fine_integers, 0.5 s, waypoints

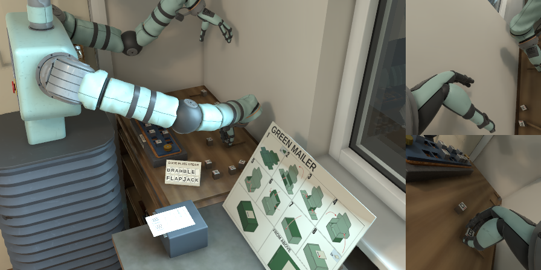R 558 -124 38, 0 0 -100, -7 100 0, 14, tips 12 25 104, 21 50 106, 5 52 105. L 598 76 335, 18 13 -98, -81 58 -7, 81, tips 12 10 103, 20 -89 104, 5 -89 105. Base. Camera -42 -1314 933, 33 77 -55, 92 -39 0
55805,-12376,3833,1052,-31385,68,1399,1238,2476,10433,2103,5046,10583,473,5225,10484,59752,7566,33453,-13526,25937,432,8060,1241,1001,10337,2021,-8871,10446,512,-8915,10542,0,0,0

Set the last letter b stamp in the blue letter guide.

51465,-9808,7775,-4923,-31057,172,28,1437,4079,9959,1863,4142,10274,488,4548,10215,59715,7519,33483,-13527,25938,421,8060,1245,1013,10365,2025,-8887,10446,507,-8999,10531,-4,11,4
